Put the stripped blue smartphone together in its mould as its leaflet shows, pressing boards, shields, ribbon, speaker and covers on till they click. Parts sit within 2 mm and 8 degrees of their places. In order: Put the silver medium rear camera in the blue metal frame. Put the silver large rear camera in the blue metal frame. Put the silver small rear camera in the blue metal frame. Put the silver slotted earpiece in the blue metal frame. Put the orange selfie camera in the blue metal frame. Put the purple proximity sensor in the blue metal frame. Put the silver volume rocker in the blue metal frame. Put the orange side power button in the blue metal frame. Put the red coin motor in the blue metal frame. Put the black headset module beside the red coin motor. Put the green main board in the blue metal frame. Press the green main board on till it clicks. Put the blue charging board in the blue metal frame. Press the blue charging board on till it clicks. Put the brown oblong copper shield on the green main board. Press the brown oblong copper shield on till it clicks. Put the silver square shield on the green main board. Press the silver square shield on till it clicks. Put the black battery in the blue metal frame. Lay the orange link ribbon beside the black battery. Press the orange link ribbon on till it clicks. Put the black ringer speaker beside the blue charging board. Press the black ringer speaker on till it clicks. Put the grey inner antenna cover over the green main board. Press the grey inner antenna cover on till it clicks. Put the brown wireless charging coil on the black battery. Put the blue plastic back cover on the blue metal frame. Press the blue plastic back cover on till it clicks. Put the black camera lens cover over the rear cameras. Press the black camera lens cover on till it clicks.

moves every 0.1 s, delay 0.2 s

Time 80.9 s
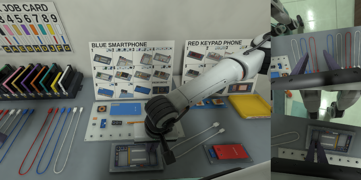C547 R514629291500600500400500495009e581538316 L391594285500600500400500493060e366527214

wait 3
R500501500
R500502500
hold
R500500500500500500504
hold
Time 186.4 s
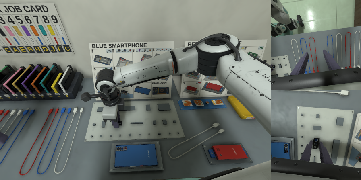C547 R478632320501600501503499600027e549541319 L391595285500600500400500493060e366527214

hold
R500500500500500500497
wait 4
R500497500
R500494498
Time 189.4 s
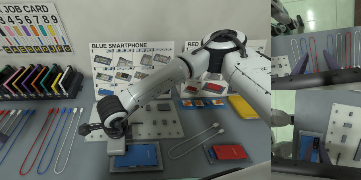C547 R486630291501600501495500600021e552539319 L391595285500600500400500493060e366527214

hold
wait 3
R500499500
R500497500
hold
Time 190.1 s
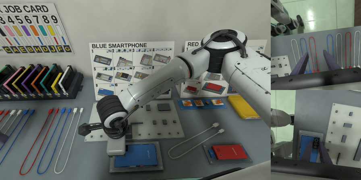C547 R486629291501600501495500600025e552539319 L391595285500600500400500493060e366527214

hold
R500500500500500500475
hold
hold
R500500501
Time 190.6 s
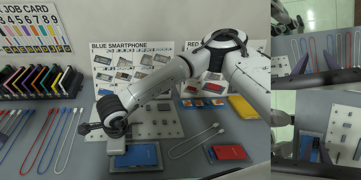C547 R486629291501600501495499600025e552539319 L391595285500600500400500493060e366527214

hold
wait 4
R500501500
R500503500
R500505499
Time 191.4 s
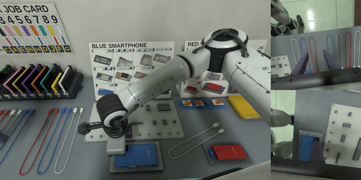C547 R486629292501600501495499600000e552539319 L391595285500600500400500493060e366527214

R500507499
R500509499
R500511499
R500511499
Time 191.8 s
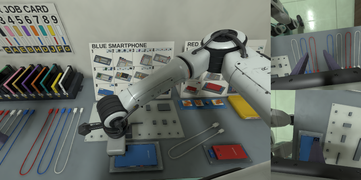C546 R486630292500600501495499600000e552539319 L391595286500600500400500493060e366527215

hold
R500508499
R500506499
R500503499
R500502499
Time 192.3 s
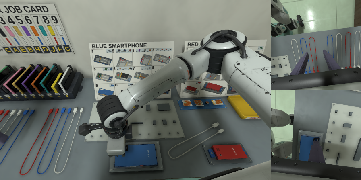C546 R486630292501600501495499600000e552539319 L391596286500600500400500493060e366527215

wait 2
R500497499
R500491499500500500540
R500481500500500500540
R502472500500500500540
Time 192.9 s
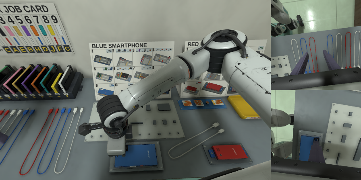C547 R486629291501600501495499600000e552539319 L391595285500600500400500493060e366527214

R506464500500500500540
R512459499500500500540
R521460498500500500540
R529465497499500500540
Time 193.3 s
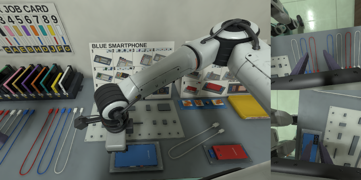C547 R488617291500600501495499600038e555533319 L391595285500600500400500493060e367527214

R536473496499500499540
R541481495500500499531
R545489495e545492489
R546495495
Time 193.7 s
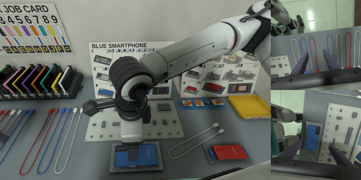C547 R499602290500600501495499600117e569524318 L391595285500600500400500493060e366527214

R543500495499500499500
R538502496
R528502497
R515501499
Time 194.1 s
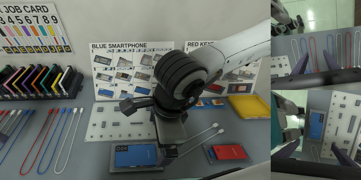C547 R520599288500600501495499600128e594524310 L391596285500600500400500493060e366527214

R505500500
hold
hold
hold
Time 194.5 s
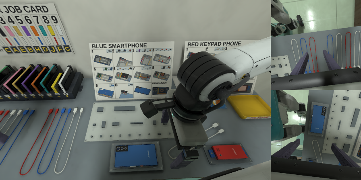C547 R526599288500600500495500600128e598525308 L391596285500600500400500493060e366527214

hold
hold
hold
hold
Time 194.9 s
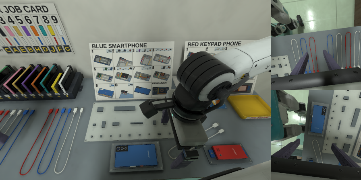C547 R526599287500600500495500600128e598525308 L391596285500600500400500493060e366527214

hold
hold
hold
hold
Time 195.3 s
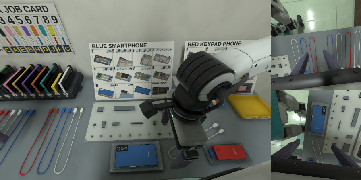C547 R526599288500600500495500600128e598525308 L391596285500600500400500493060e366527214

done
